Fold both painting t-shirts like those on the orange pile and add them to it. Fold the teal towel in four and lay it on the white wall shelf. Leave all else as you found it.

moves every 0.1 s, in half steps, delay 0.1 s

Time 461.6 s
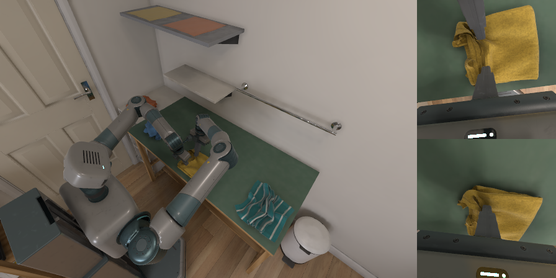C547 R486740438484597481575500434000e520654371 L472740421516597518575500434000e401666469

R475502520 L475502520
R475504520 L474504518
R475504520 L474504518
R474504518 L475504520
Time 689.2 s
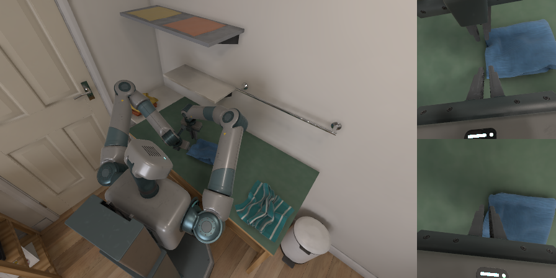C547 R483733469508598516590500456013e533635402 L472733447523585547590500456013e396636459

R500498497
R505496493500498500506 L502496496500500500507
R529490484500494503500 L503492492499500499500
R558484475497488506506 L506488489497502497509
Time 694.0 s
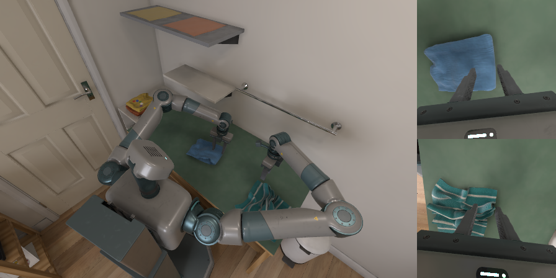C547 R582713384500600500565500576045e611650304 L523732441493600503590507456054e445644452

hold
hold
L505518493
L512534486
L511542485
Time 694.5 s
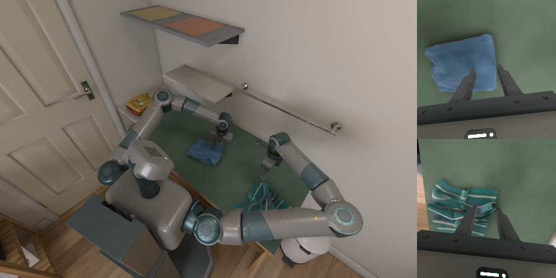C547 R582713384500600500565500576045e611650304 L523733440493600503590507456054e446646452

L505536490
L499530496
L497526500
L497528500
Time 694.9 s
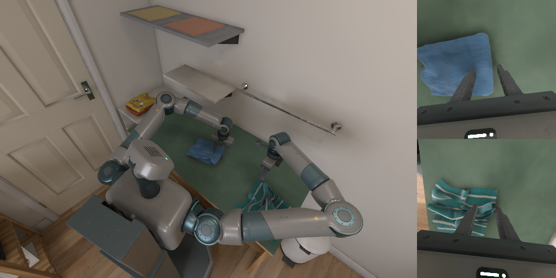C547 R582713384500600500565500576045e611650304 L524740439493600504590508456054e448649452

L497528500e508514500
L499528499
L499524499
L499516499
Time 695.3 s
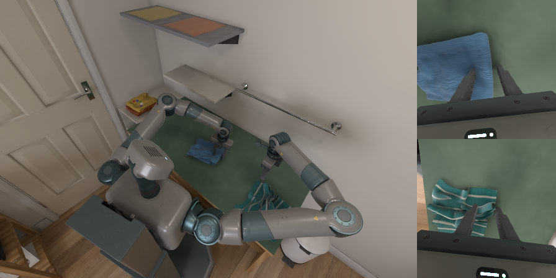C547 R582713384500600500565500576045e611650304 L524745439493600503590508456054e449651452

L497508500
hold
hold
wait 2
L496504501503500506494
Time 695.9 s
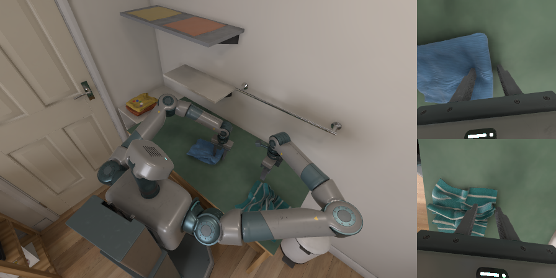C547 R582713384500600500565500576045e611650304 L525746439493600504590508456054e450652452

L493504501505500512489
L493504501506500513500
L493504501505500512495
L493504501505500509500
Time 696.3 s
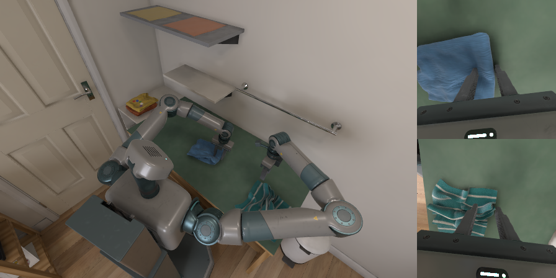C547 R582713384500600500565500576045e611650304 L524746440487599507589515457039e454651450

L493504501505500509493
L491502502504500507500
L491504502503500506494
L491502502501500504500
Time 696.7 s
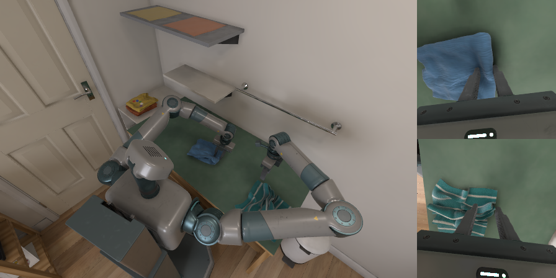C547 R582713384500600500565500576045e611650304 L523746440481598510588521458027e457651448

L491502502501500504495
L491502502501500504500
L491502502501500504494
L490502504
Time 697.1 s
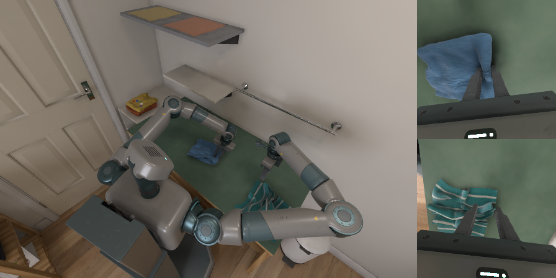C547 R582713384500600500565500576045e611650304 L522746440478597511587524458019e458651447

L489502502500500500493
L489502502
L490502501499500499493
L490502501500500500493
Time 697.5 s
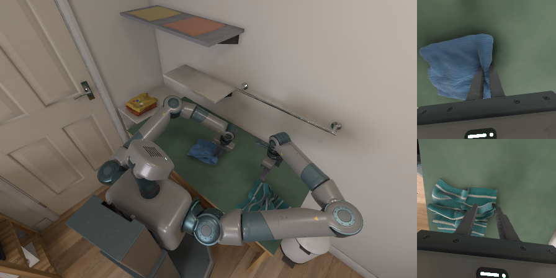C547 R582713384500600500565500576045e611650304 L521746441478597511587525458009e457650448

L489502502500500500495
hold
hold
hold
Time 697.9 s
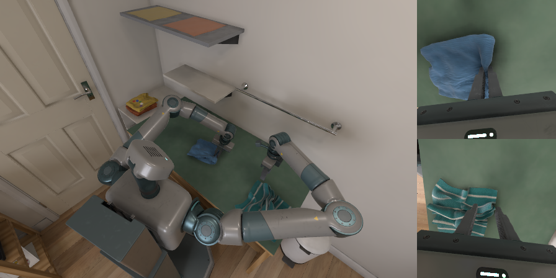C547 R582713384500600500565500576045e611650304 L520746441478597511587525458008e456650448

hold
hold
L493482501499500499500
L491462502496500496500
L490444504496500493500
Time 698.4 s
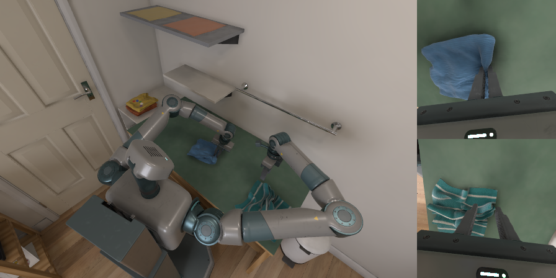C547 R582713384500600500565500576045e611650304 L519743442479597511588524458008e454649449

L489438502496500493500
L491436502496500493500e472464501
L490436501496500493500
L481434506494500487500
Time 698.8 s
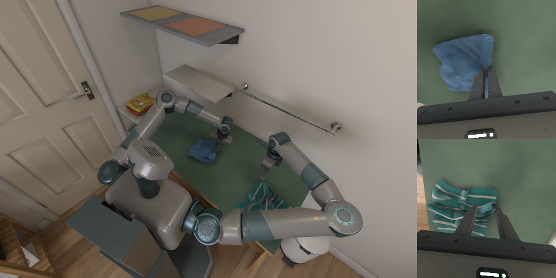C547 R582713384500600500565500576045e611650304 L518733442483598508588519457008e448642450

L473432511491500481500
L464430517489500475500
L459432518487500474500
L461432516487500474500
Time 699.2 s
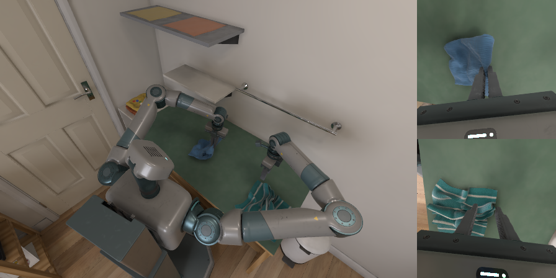C547 R582713384500600500565500576045e611650304 L513721445496600503590505456008e433638454

L461432516487500474500
L457436518486500472500
L451442520484500471500e383508522
L446448524484500471500
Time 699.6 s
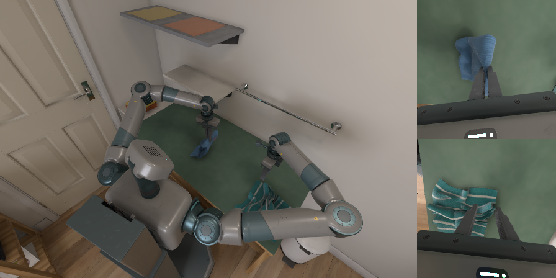C547 R582713384500600500565500576045e611650304 L506710448512599495589487457008e413637459

L446450524484500471500
L446448524484500471500
L446448524484500471500
L445450523486500472500
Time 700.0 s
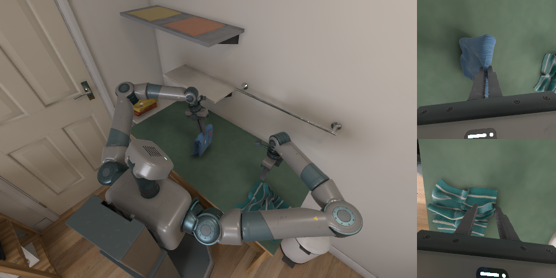C547 R582713384500600500565500576045e611650304 L497702452529595486585468459008e392642461

L445452520487500474500
L444452518489500475500e404530492
L444452518489500475500e410530490
L444452518489500475500e413532487
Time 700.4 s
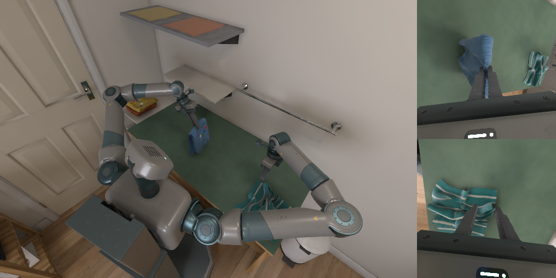C547 R582713384500600500565500576045e611650304 L488694456543588480579452462008e375647460

L447454519487500477500e423534486
L461468514491500484500
hold
hold
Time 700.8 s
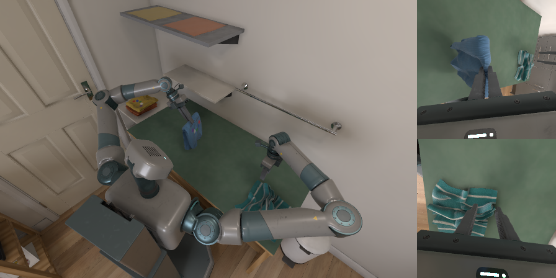C547 R582713384500600500565500576045e611650304 L480688459552581475573442465008e364651458

hold
hold
L499498499500500497500
hold
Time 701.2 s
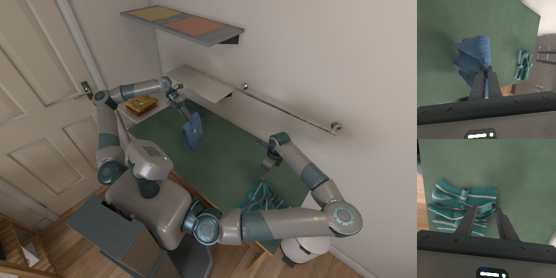C547 R582713384500600500565500576045e611650304 L481688459552581475573442465008e364651458

hold
hold
hold
hold
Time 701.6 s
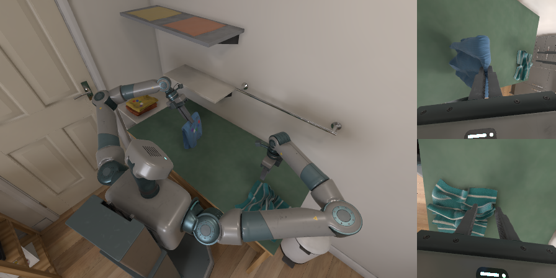C547 R582713384500600500565500576045e611650304 L481688459553581475573441465008e364651458

hold
hold
hold
hold
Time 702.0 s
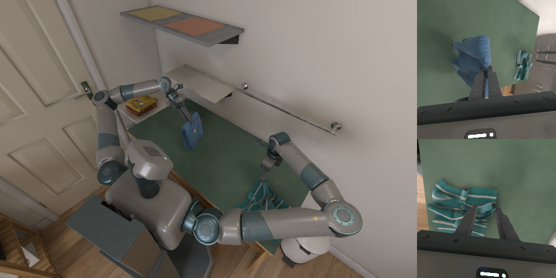C547 R582713384500600500565500576045e611650304 L481688459553581475573441465008e364651458

hold
hold
hold
hold
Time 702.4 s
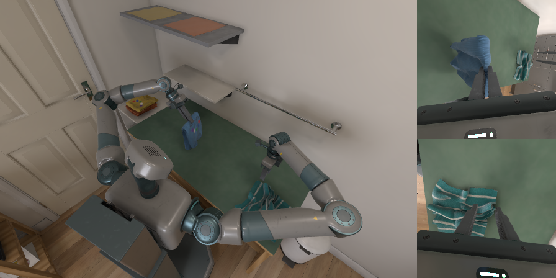C547 R582713384500600500565500576045e611650304 L481688459553581475573441465008e364651458

hold
hold
hold
hold
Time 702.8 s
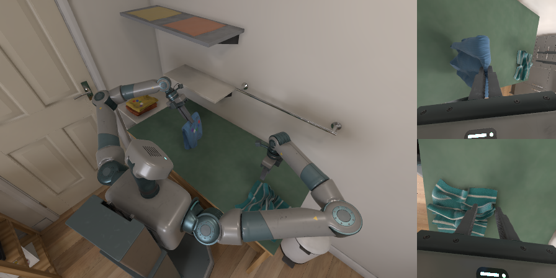C547 R582713384500600500565500576045e611650304 L481688459553581475573441465008e364651458

hold
hold
hold
hold
hold
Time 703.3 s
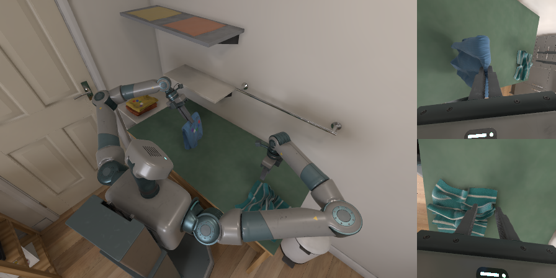C547 R582713384500600500565500576045e611650304 L481688459553581475573441465008e364651458

B499506497
B496516493
B494528487
R490494501501500499500 B492538482
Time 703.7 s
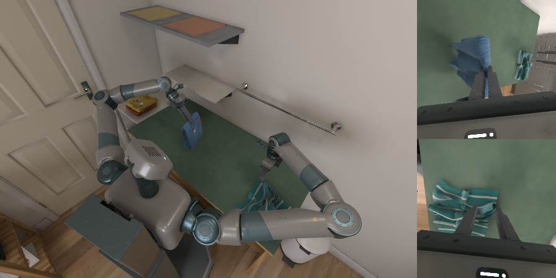C547 R580713383500600500566501575045e605650302 L479688459552581474573442463008e360651461

R493494501 B490547477
B488555474
B487561471
B487564469
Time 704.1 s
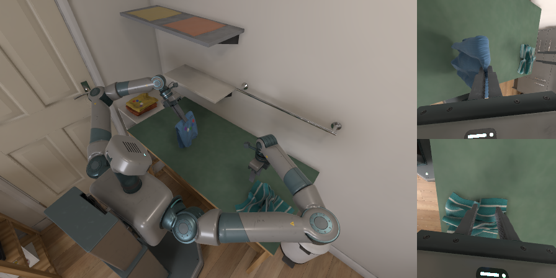C547 R563713379500600500571500570045e581650296 L468688462550581471570442459008e349651473

B486566469
B486566469
B487563470
B488558472
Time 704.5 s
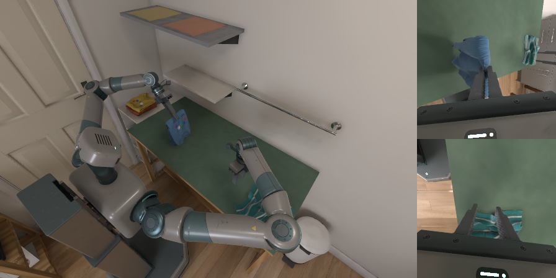C547 R540713376500600500578500563045e551651291 L453688468548581466566441452008e337651489

B489552475
B491544479
B493534484
B495523489
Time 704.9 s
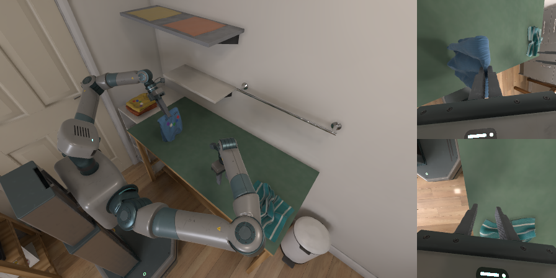C547 R523713375500600500582500558045e530651290 L442688473545581463562441448008e329651501

B497512494
hold
hold
hold
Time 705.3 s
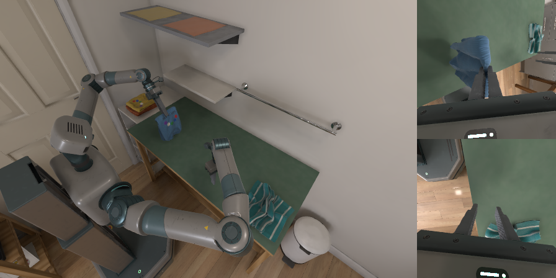C547 R519713375500600500583500556045e526651290 L441688474545581462561441447008e328651503

hold
hold
hold
hold
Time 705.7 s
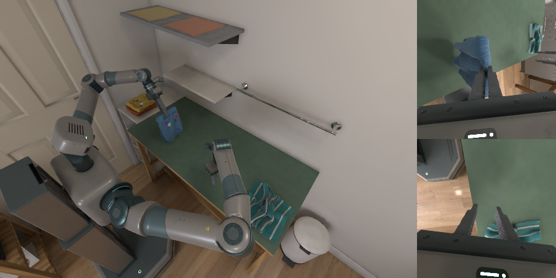C547 R519713375500600500583500556045e526651290 L441688474545581462561441447008e327651503

hold
hold
hold
hold
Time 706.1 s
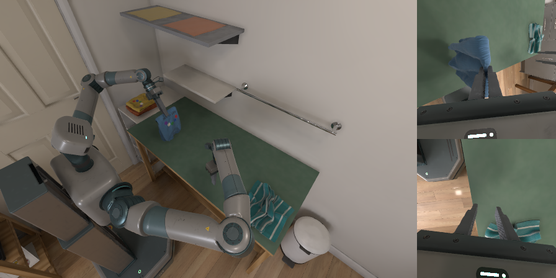C547 R519713375500600500583500556045e526651290 L441688474545581462561441447008e327651503

hold
hold
hold
hold
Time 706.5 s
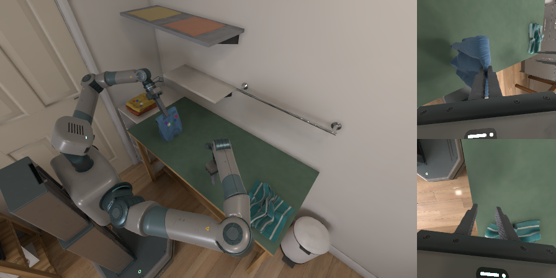C547 R519713375500600500583500556045e526651290 L441688474545581462561441447008e327651503

hold
hold
hold
hold
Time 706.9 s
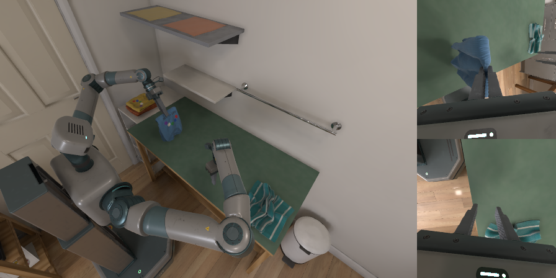C547 R519713375500600500583500556045e526651290 L441688474545581462561441447008e327651503

hold
hold
hold
L485494519499490499500
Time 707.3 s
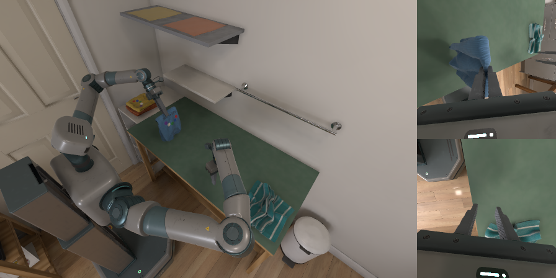C547 R519713375500600500583500556045e526651290 L441688474545581462561441447008e327651503

L474488540499482496500
L463484558497474494500
L460482560497472494500
L460484560497472494500
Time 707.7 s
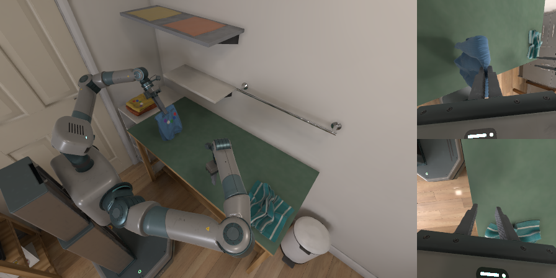C547 R519713375500600500583500556045e526651290 L437686480550580466565440455008e319653502

L462484559499472496500e444504489
L461484562499472496500
L460482560499472496500
L460484560497470494500
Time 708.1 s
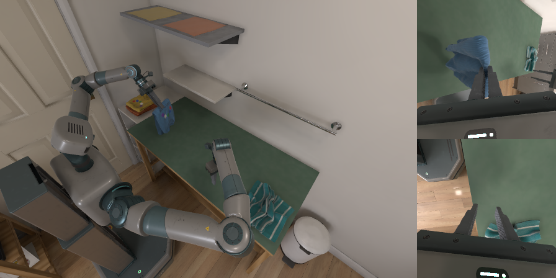C547 R519713375500600500583500556045e526650290 L430684491557578474571437467008e309654500

L460484560497470494500
L460484560497470494500
L461482562499472496500
L461482562499472496500e463504485
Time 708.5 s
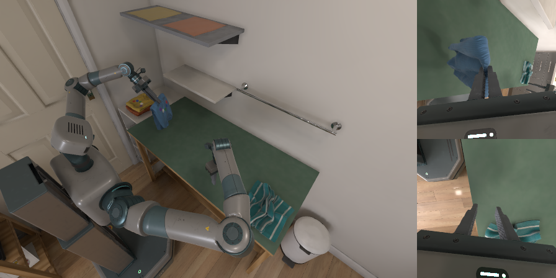C547 R519713375500600500583500556045e526650290 L423681502563576484573435480008e300657498

L460484563499472496500e463504485
L461486565499470496500
L461488570500470494500
L464488573500470494500
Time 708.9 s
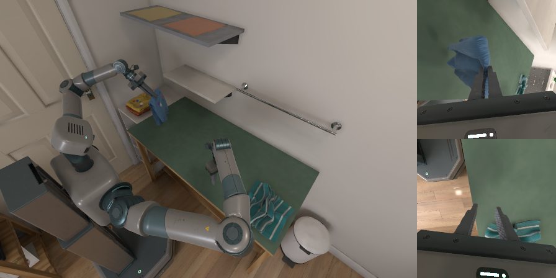C547 R519713375500600500583500556045e526650290 L417679513567574494574433494008e294658495

L462490575500470494500
L464490573502470496500
L462490575503470494500
L462488575503470494500
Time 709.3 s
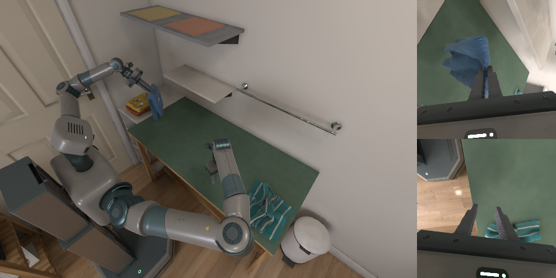C547 R519713375500600500583500556045e526650290 L411678526569572507572431506008e289660493

L462490575500470494500e485502492
L461490573500470494500e483500491
L462490575502470496500
L461488573503470494500
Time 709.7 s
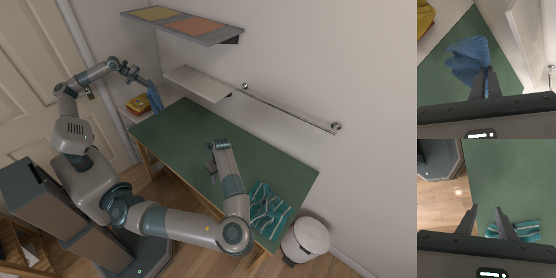C547 R519713375500600500583500556045e526651290 L404676540569570519567428518008e286661492

L461488573502470496500
L461490573500470494500
L461490573502472496500
L465492572503474494500
